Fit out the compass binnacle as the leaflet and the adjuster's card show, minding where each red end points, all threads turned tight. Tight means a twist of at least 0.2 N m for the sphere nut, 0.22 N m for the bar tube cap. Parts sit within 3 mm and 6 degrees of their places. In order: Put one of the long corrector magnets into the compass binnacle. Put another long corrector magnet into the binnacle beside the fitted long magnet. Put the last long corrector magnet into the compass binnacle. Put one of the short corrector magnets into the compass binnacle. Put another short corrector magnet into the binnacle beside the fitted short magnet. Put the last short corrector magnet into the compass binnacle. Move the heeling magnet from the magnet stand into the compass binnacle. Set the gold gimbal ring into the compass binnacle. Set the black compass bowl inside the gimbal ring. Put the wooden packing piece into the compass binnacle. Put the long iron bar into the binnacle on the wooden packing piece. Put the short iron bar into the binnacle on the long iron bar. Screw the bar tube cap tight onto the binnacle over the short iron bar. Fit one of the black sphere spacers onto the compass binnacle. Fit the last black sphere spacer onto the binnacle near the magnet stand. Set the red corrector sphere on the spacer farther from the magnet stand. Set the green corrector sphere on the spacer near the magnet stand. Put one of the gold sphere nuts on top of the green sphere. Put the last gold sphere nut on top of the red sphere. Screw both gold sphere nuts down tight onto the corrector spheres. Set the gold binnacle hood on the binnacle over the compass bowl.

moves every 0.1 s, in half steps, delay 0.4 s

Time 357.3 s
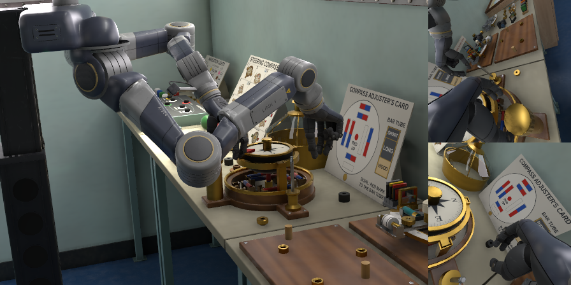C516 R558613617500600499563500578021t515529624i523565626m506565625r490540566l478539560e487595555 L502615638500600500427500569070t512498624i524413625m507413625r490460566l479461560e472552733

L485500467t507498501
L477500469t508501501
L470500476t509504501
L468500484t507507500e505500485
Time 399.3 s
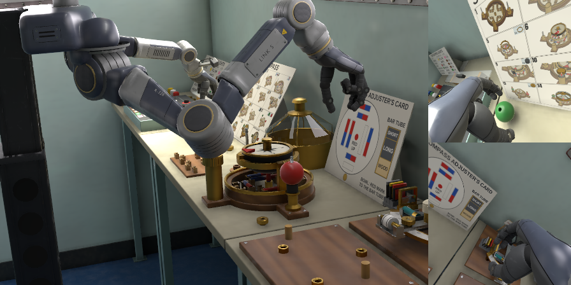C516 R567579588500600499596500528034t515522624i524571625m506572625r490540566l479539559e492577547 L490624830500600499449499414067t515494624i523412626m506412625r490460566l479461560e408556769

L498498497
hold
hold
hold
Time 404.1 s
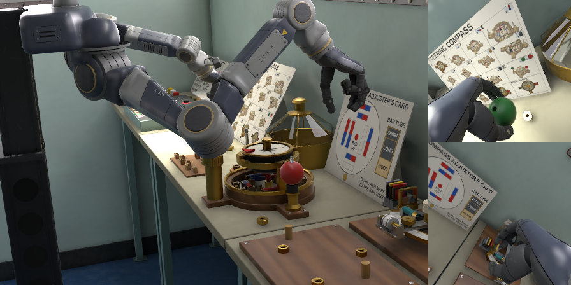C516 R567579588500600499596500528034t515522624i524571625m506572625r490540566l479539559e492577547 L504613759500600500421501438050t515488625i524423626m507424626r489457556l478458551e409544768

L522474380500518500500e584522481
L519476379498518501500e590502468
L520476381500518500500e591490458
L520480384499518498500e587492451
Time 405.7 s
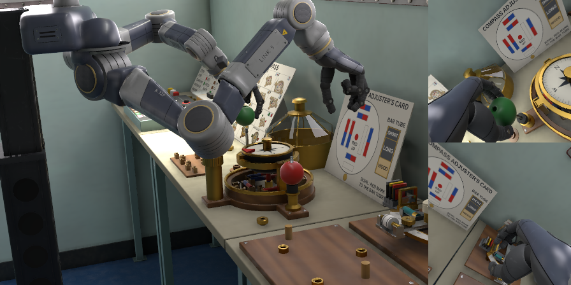C516 R567579588500600499596500528034t515522624i524571625m506572625r490540566l479539559e492577547 L518603686500600500404500472050t515488625i524424626m507424626r489457556l478458551e457543750

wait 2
L498500501498500501500
L501506502499500503500
L501512502
L497518499
L497530499e504518500
L496548500e507524496
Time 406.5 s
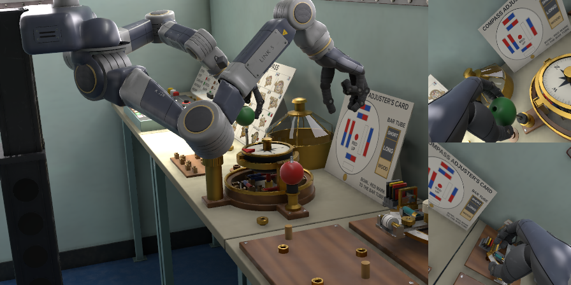C516 R567579587500600499596500528034t515522624i524571625m506572625r490540566l479539559e492577547 L518604686500600500404500472050t515488625i524424626m507424626r489457556l478458551e457544750

L496556500e507528496
L495554499e507532496
L495540499e505526497
L495526499e503514498
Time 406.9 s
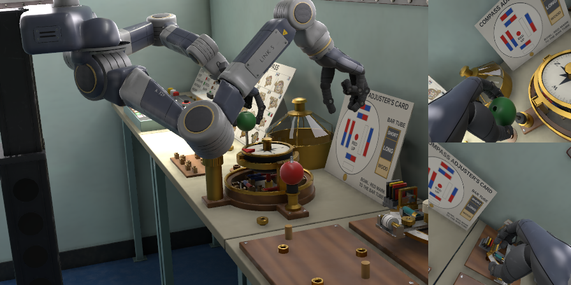C516 R567579587500600500596500528034t515522624i524571625m506572625r490540566l479539559e492577547 L518609687499600500404499471050t515488625i524423626m507423626r489457556l478458551e458546750

L495512499
hold
hold
hold
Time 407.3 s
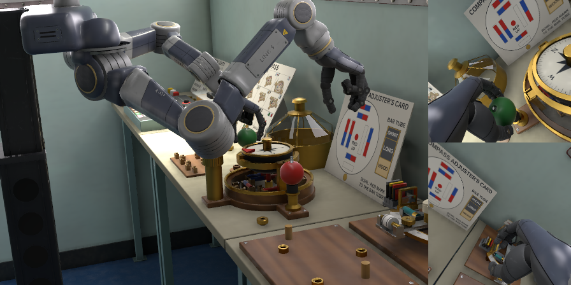C516 R567579588500600499596500528034t515522624i524571625m506572625r490540566l479539559e492577547 L518620687499600500404499471050t515488625i524423626m507423626r489457556l478458551e459552749

L496496498t501477497i499512498m499512497
Lt500492499i500504499m500504499
Lt500501500i500499500m500499500
Lt500502500i500498500m501498500
Lt500503500i500497500m500497500
L496492500t501504500i500496500m500497500
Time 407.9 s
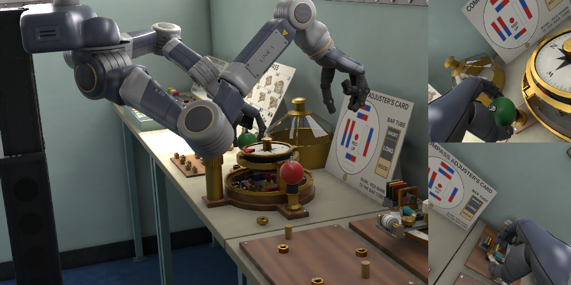C516 R567579588500600499596500528034t515522624i524571625m506572625r490540566l479539559e492577547 L518623687499600500404499471050t515488625i524423626m506423626r489457556l478458551e460553749

L496470505t500506500i500491500m500491500r500502504l501502504
L495448512t500503500i500493500m500492499l500501503
L490450543m500495500r500502507l501502506e463470529
L485468576t500499500r500500504e435472548
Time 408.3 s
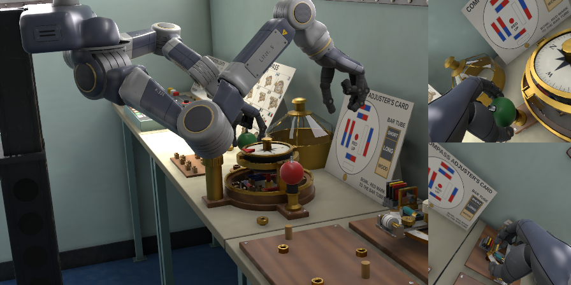C516 R567579587500600499596500528034t515522624i524571625m506572625r490540566l479539559e492577547 L518622686499600500404499472055t515491625i524420626m507420626r489457556l478458551e460553749

L481492602m500501500r500500502l500500503e414490558
L479514617499500498500r500500502l500500502e403504555
L477528618r500500502e402510546
L479532617i500501500e404512538
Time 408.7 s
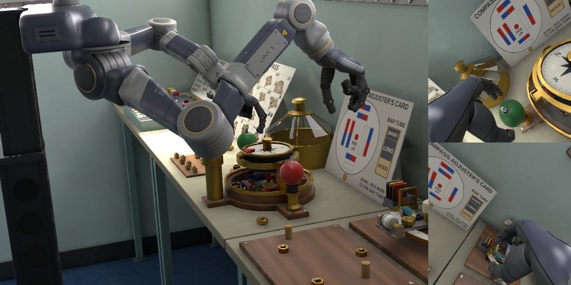C516 R567579587500600500596500528034t515522624i524571625m506572625r490540566l479539559e492577547 L518614691499600500404499471068t515495625i524412626m507412625r490459560l478460555e455548752

L479534617r500500502l501500501e411514527
L478536615e422510518
L478540613e433510512
L480544612r500501501e446514507
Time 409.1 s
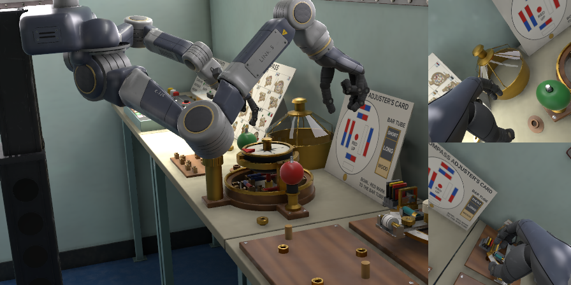C516 R567579588500600499596500528034t515522624i524571625m506572625r490540566l479539559e492578547 L513616715499600500404499472067t515494625i524412626m507413626r490459564l478461558e435548764

L482554599e456522505
L485556585e472526503
L489554555e487528501
L492546526e496526500
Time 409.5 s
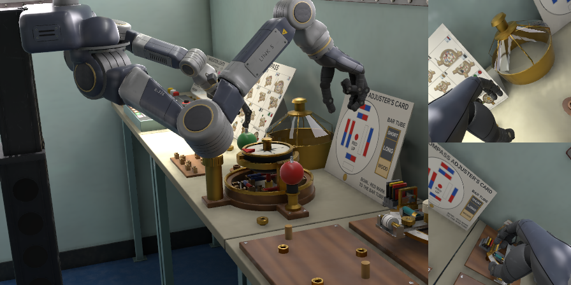C516 R567579588500600500596500528034t515522624i524571625m506572625r490540566l479539559e492577547 L510623737499600500404499472066t515494625i524413626m507413626r490459565l479461559e416550769

L497526506
L498506501502500499500
hold
hold
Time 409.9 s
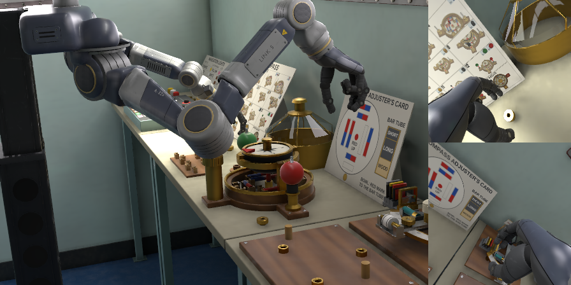C516 R567579588500600499596500528034t515522624i524571625m506572625r490540566l479539559e492578547 L506637759499600500404499472066t515494625i524413626m507413626r490460566l479461559e410555769

hold
hold
hold
L501498497
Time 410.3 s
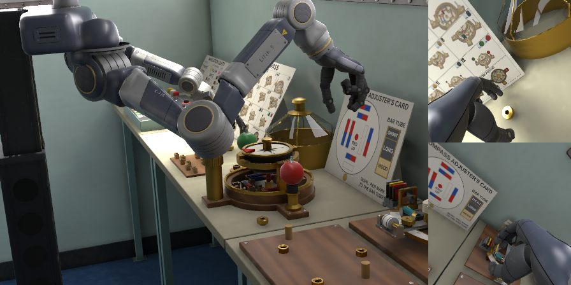C516 R567579588500600499596500528034t515522624i524571625m506572625r490540566l479539559e492578547 L506640760500600500404500472066t515494625i524413626m507413626r490460566l479461559e410558769

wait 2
L498498501
hold
L497500499t500493500i500507500m500508500
L497502499t500489500i500511500m500512500
L497504499i500511500m500512500
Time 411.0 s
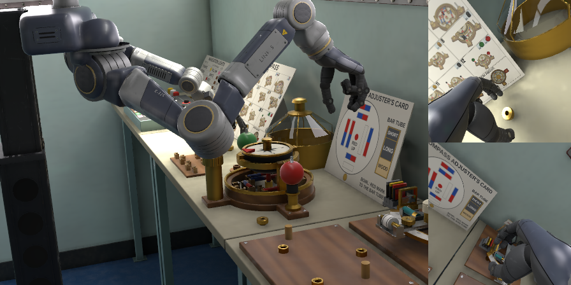C516 R567579588500600499596500528034t515522624i524571625m506572625r490540566l479539559e492578547 L506640760500600500404500472066t515494625i524413626m507413626r490460566l479461559e410558769

L497504499t500490500i500510500
L497506499t500492500m500506500
Lt500498499i500503499m500503499
L497504499t501490498i499507499m500509498r500500498l500500499
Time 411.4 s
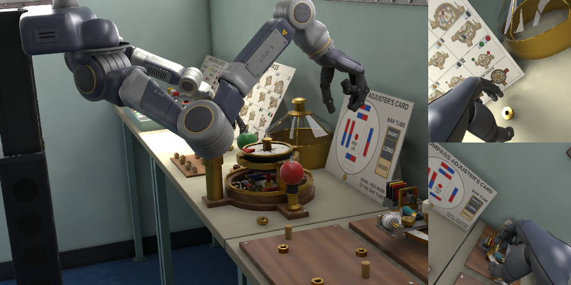C516 R567579588500600499596500528034t515522624i524571625m506572625r490540566l479539559e492578547 L506640760500600500404500472055t515489625i524419626m507419626r490460566l479461559e410558769

L497504499t500498500i500502500m500501500r501500500l500500501
L497510499t500492499i500504500m500503500r500500499l500500499
L497522499t499503501i500497500m500497501r500500501l500500501
L499522498
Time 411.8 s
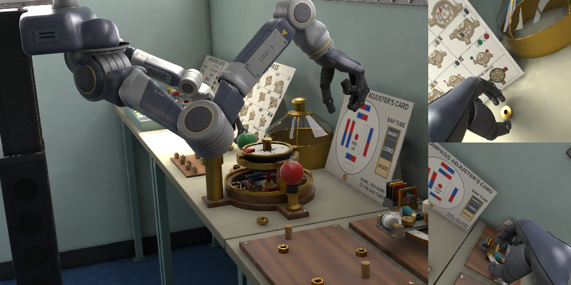C516 R567579588500600499596500528034t515522624i524571625m506572625r490540566l479539559e492578547 L506641760500600500404500472036t515479625i524428626m506427626r490460566l479461559e410559769

L500510500
hold
hold
L497500499t500494500i500503500m500504500
